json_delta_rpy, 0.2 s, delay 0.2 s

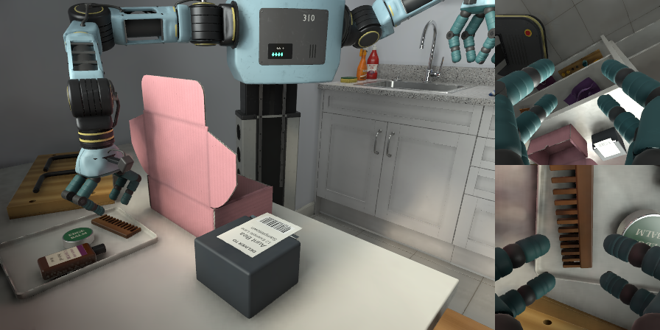R 386 -485 41, -1 0 -100, 66 -75 0, 38, tips 19 -28 112, 19 27 112, -19 27 112, -19 -27 112. L 468 249 331, 0 0 -100, 100 -1 0, 39, tips 19 28 131, 19 -28 131, -19 -28 131, -19 28 131. Base. Camera 1041 -363 348, -92 23 -33, 24 97 0

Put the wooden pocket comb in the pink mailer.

{"right": {"position": {"x": -0.8, "y": -0.3, "z": -12.1}, "grip": 0.35}}
